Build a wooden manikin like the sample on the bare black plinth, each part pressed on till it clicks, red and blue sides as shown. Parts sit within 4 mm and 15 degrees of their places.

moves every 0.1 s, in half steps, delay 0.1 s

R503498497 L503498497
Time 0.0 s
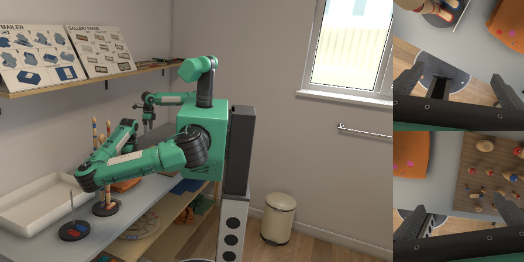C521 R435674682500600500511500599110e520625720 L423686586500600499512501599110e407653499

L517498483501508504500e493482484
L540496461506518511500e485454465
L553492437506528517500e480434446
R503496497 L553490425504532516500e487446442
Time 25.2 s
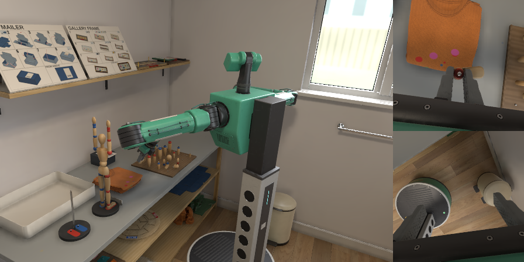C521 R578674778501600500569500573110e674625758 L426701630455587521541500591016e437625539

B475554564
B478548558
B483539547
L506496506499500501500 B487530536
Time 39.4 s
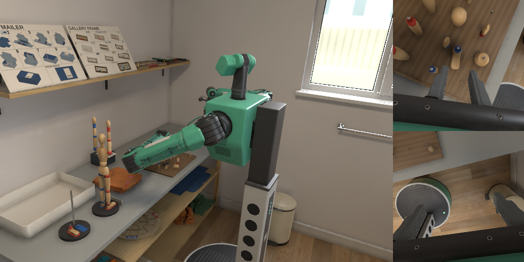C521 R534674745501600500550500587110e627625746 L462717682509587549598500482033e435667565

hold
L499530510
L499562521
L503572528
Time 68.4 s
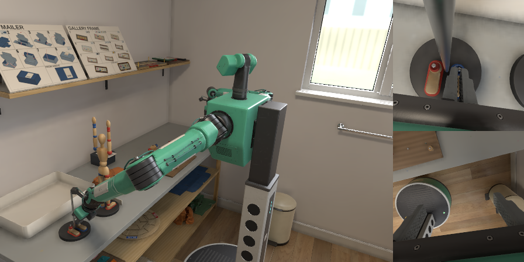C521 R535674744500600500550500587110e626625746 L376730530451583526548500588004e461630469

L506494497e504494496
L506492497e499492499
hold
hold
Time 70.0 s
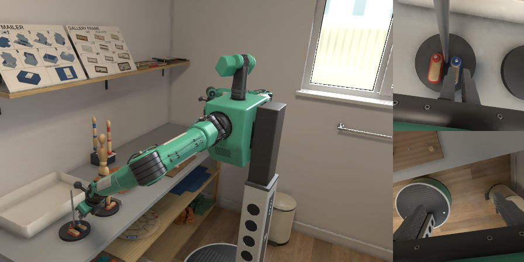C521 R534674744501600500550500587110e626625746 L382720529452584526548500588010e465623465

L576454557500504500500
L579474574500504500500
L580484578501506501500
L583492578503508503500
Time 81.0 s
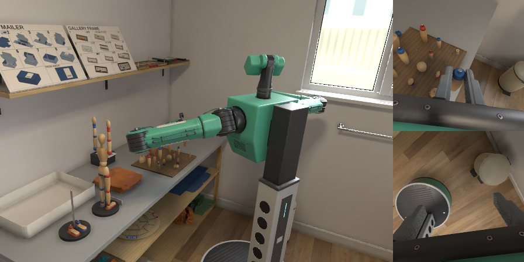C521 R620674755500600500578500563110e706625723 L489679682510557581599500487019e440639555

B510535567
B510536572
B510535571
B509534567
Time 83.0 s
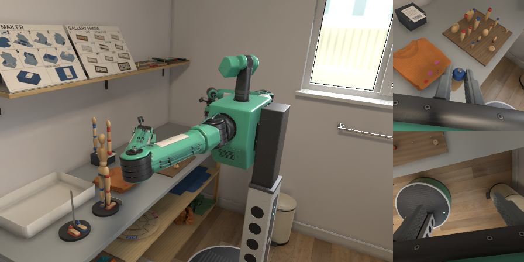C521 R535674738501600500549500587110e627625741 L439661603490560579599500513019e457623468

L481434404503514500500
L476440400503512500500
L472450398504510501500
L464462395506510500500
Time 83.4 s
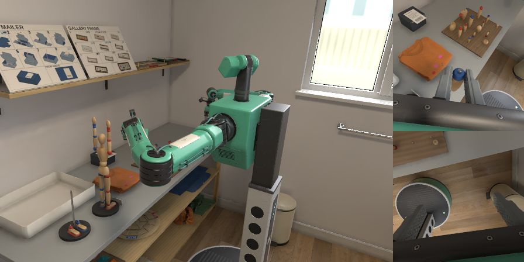C521 R535674738501600500549500587110e627625741 L435647583498560580600499503019e475618455

L458472395506512500500
L449484398506512500500e537504483
L442498402506512500500
L432516409504514499500
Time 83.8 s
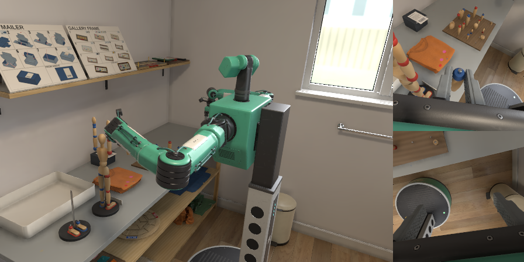C521 R535674738501600500549500587110e627626741 L427641562504556583600500495019e487616449

L428532419504516499500
L422548433501520499500
L421558446500520500500
L420566459499522501500
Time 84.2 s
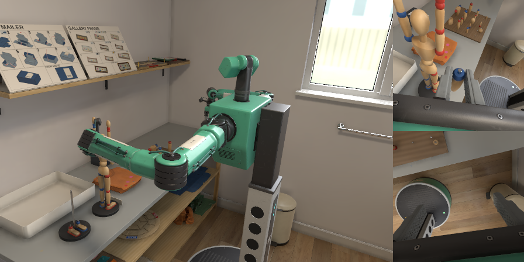C521 R535674738501600500549500587110e627626741 L411647544514553584599500483019e483617450

L421574466496522501500
L424578474496522501500
L425582481496522501500e405520569
L427586486496522501500
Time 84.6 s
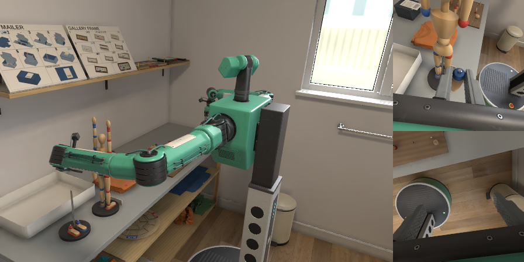C521 R534674738501600500549500587110e627626741 L394661537527553580595500468019e466621460

L429584488494520503500
L445582493493516501500
L460570497496512501500
L482544499497508500500
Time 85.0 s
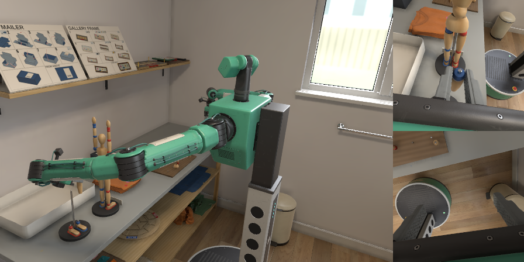C521 R534674738501600500549500587110e627625741 L379679534538555574589500455019e448627477

hold
hold
L503498500499500501500
hold
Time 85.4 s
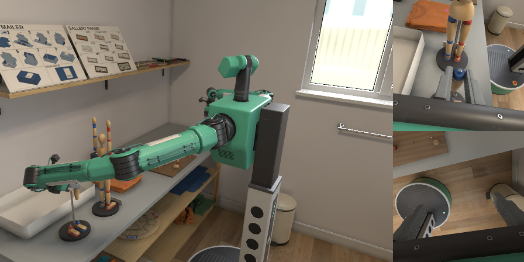C521 R534674738501600500549500587110e627625741 L377684534540556572588499452019e444629482

L501500501
L500508500
L499520499
L499528499
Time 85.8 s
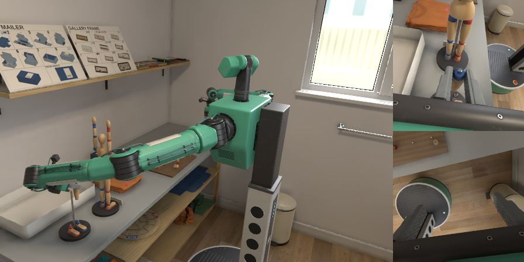C521 R534674738501600500549500587110e627625741 L377685534540557572588500452019e444630483

L500534500
L501536499
L501540499
L501544499
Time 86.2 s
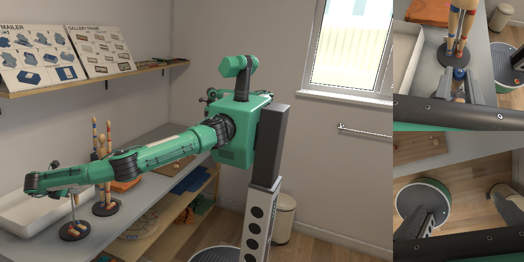C521 R534674738501600500549500587110e627625741 L376692534540557572587500452019e442633486

L503546500
L503546497
L501544496e496538524
L501538496
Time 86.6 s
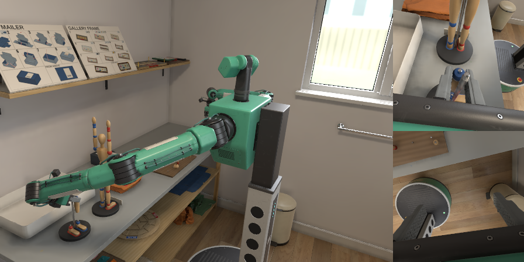C521 R534674738501600500549500587110e627625741 L376702533540557572588500452019e441638490

L501532496
L500518497
hold
L503498500
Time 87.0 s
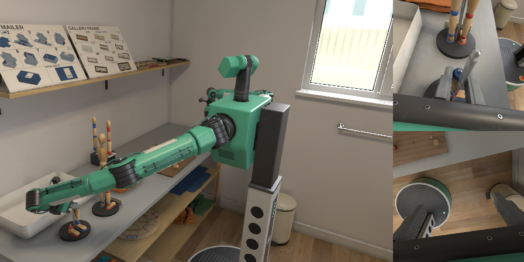C521 R534674738501600500549500587110e627625741 L375709533540557572588500452019e440644493

hold
hold
L503502497
L503506497
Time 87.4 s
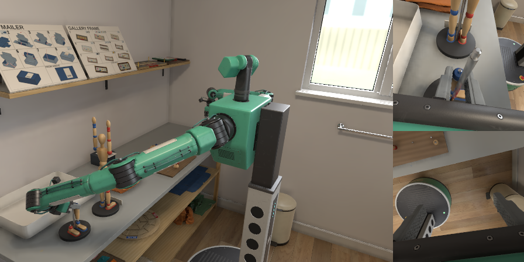C521 R535674738501600500549500587110e627625741 L375709533540557572588500452019e440644493

L503508497
L503506500
L503506500
L503508500
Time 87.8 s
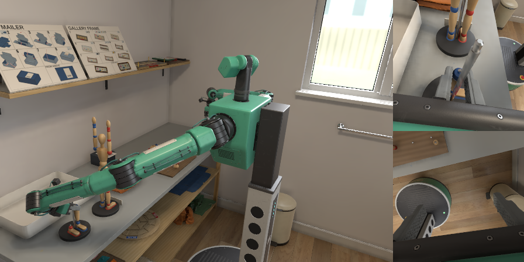C521 R534674738501600500549500587110e627625741 L375711532540557572588500452019e440645494

L503512500
L504518501
L504520504
L506524506
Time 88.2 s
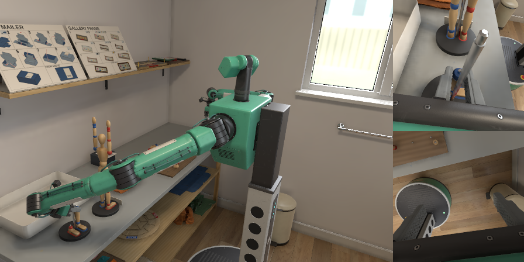C521 R535674738501600500549500587110e627625741 L376713532540557572588500452019e440647496

L506524506
L504522504
L500508500
L499496496
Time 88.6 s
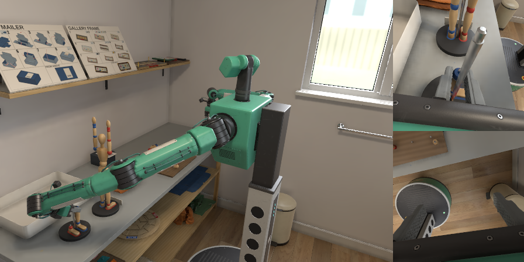C521 R535674738500600500548500587110e627626741 L376713532540556573588501452019e439648497

L499492496
hold
hold
hold
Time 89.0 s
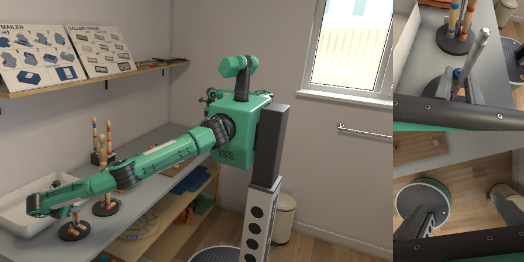C521 R534674738501600500549500587110e627625741 L375713532540556572587500451019e440647496

L500496497
L501498499500498500510
hold
L501498499500500500500
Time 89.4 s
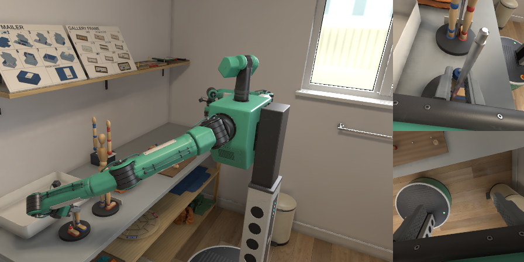C521 R535674738501600500549500587110e627625741 L375713532540557572588500452023e440647496

hold
L500496497
L492482480
L482464465
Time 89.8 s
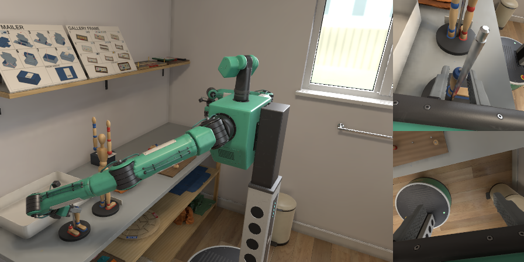C521 R534674738501600500549500587110e627625741 L375713532540557572588500452029e439647496

L473438459496494501500
L473416462493490504500
L473398465490484507500
L473392473487480507506
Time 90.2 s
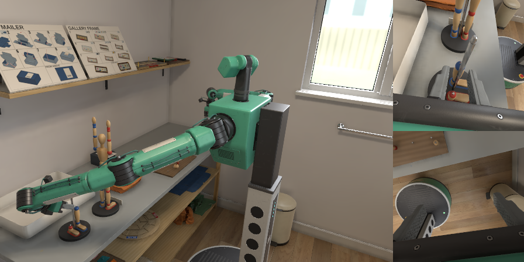C521 R534674738501600500549500587110e627625741 L370704525538558572589499454029e438642496

L475386480486474506500
L476386487486472506500
L480384491483470506500e530440448
L484386499483470506500
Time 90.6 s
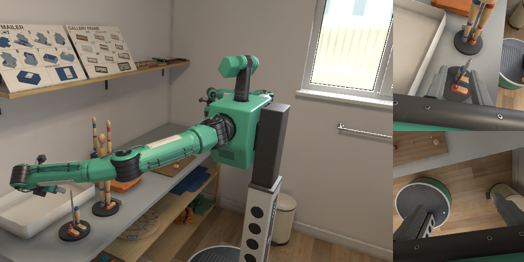C521 R535674738501600500549500587110e627625741 L364679519522567571596500471035e445630482

L490384504484468504500
L494384511486468503500
L501386518484466501500
L508390528486466500500
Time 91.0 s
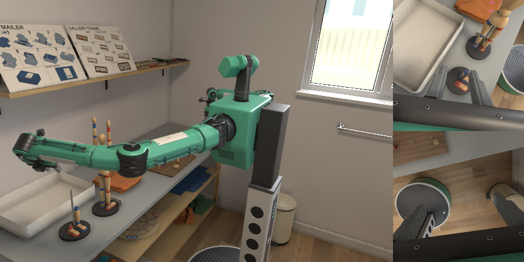C521 R535674738501600500549500587110e627625741 L362655520504576565600500494035e451620473

L517394540489466500500
L525396548492464500500
L534408557493466499500
L541414567496468499500e506480497
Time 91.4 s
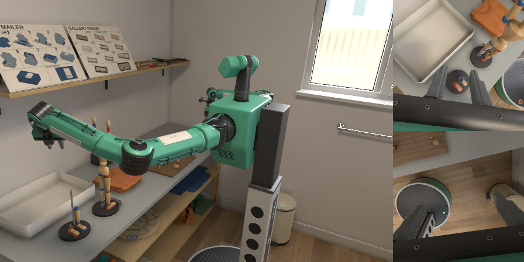C521 R534674738501600500549500587110e627625741 L364634528489582556598500519035e455616469

L548428574499470499500
L553436579500472500500
L558446584503474500500
L561454586504476501500
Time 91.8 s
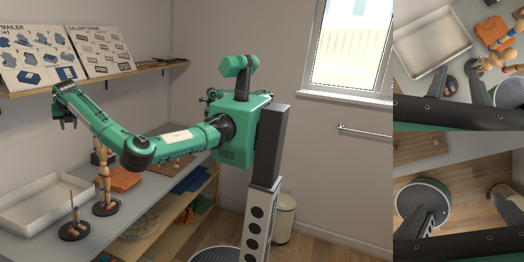C521 R535674738501600500549500587110e627625741 L373618543477583550591500541035e456612469

L562462588504478501500
L565468591506478503500e484480518
L566474592506480503500
L568476591507482504500
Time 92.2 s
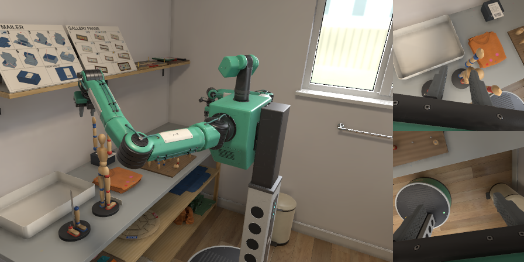C521 R535674738501600500549500587110e627625741 L384611559469582548584500554035e453610471

L566482592507484504500
L568486594507484504500
L568490594507484504500
L566494592507484504500e463472554
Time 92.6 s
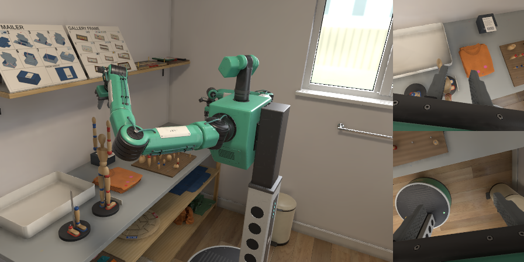C521 R535674738501600500549500587110e627625741 L399606581459579546575501566035e448606478

L568498591507486504500e463464565
L569500592506486506500
L568504594506488506500
L565508594506488506500
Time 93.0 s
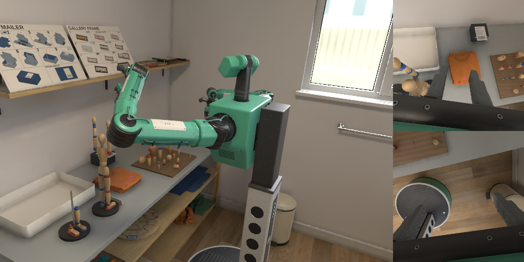C521 R535674738501600500549500587110e627625741 L413606601450575544567501575035e440599491

L566514592506488506500e464464600
L565516591506490506500e470464606
L563518589506490506500e474470613
L563522589506490506500e478476620
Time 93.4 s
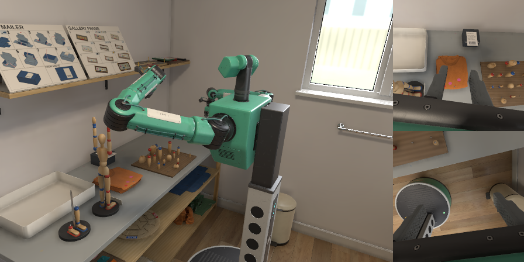C521 R535674738501600500549500587110e627625741 L426609621443571541560501580035e432592512

L562528591506492506500e485480624
L561532589506492506500e493484629
L559538588504492504500e500492630
L555544586504494504500e507500626
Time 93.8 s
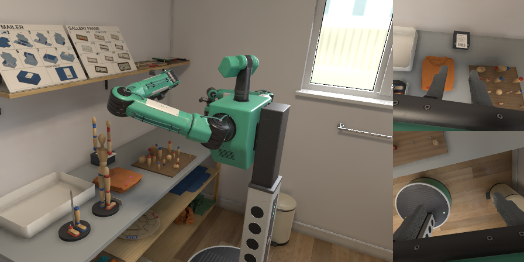C521 R535674738501600500549500587110e627625741 L439615641437567540554500584035e429587538

L551552582503496503500e511508616
L548560579503496503500
L541568575
L535578572
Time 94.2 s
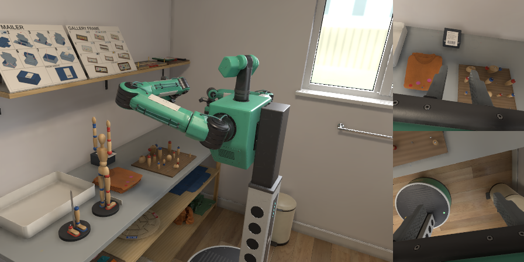C521 R535674738501600500549500587110e627625741 L449626659434565538550500587035e431588564

L527588564500502497500e514548576
L518596555499504496500e510550558
L508600545497506494500
L503606540496508493500
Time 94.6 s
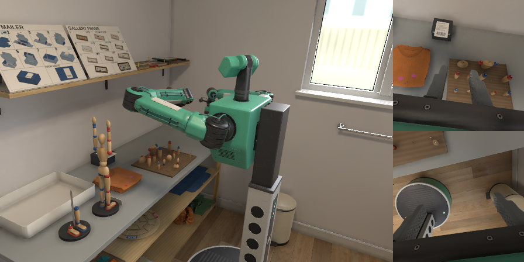C521 R535674738501600500549500587110e627625741 L455644674435566538550500587035e434597581

L494610531494510491500e499566518
L487612524494510491500e496562507
L480610517496510490500e496566501
L476612513494512489500e494566497
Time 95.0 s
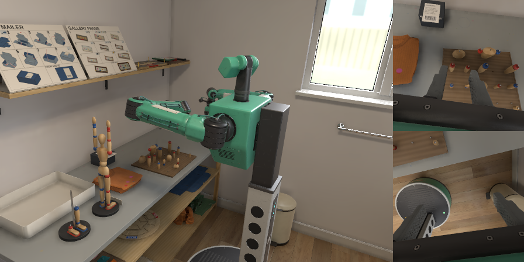C521 R535674738501600500549500587110e627626741 L454667682440570539555501584035e435611586

L472612508493512490500e494566489
L467610504493512490500e496560487
L466604503494510491500e500558492
L465598501496508493500e503556494
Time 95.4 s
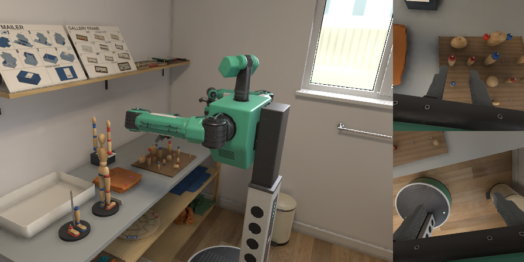C521 R535674738501600500549500587110e627625741 L448691685449577539561500579035e434624585

L469584503496508493500e503544494
L475562503
L486534503499502499500
hold
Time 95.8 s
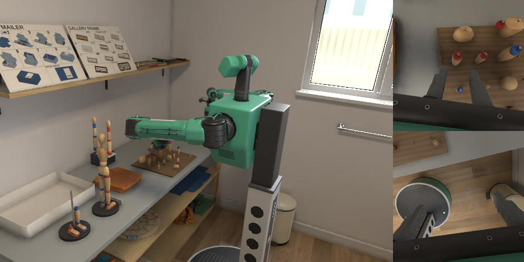C521 R535674738501600500549500587110e627625741 L441709686454580539565500576035e434633584

hold
hold
hold
hold
L499498496
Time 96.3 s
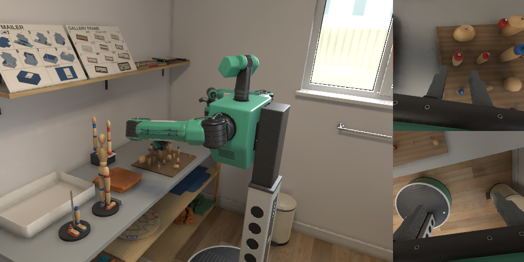C521 R535674738501600500549500587110e627625741 L441711686455580539565500576035e435634584

L499496496
hold
hold
hold
L489526508
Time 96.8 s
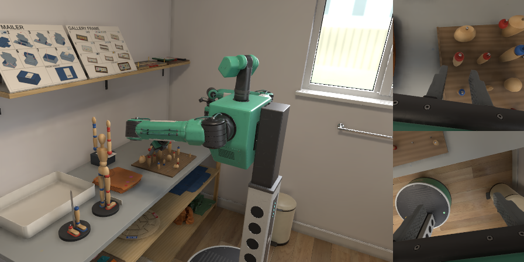C521 R535674738501600500549500587110e627625741 L440711686455580539565500576035e434634584

L476554518
L473564521e520538523
L474554520e518530521
L477542517
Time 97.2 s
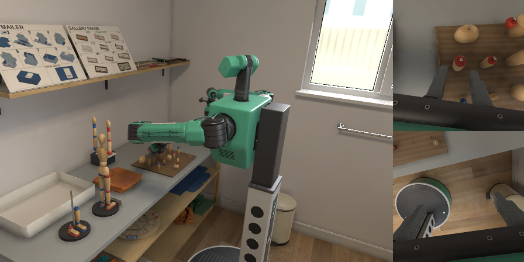C521 R535674738501600500549500587110e627625741 L436720690455580539565500576035e437640586

L482530513
L487520510
L491516506
L497510503
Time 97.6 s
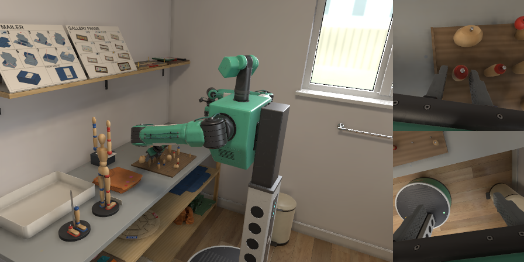C521 R535674738501600500549500587110e627625741 L432727693455580539565500576035e440644589

hold
hold
L500496497500500500464
hold
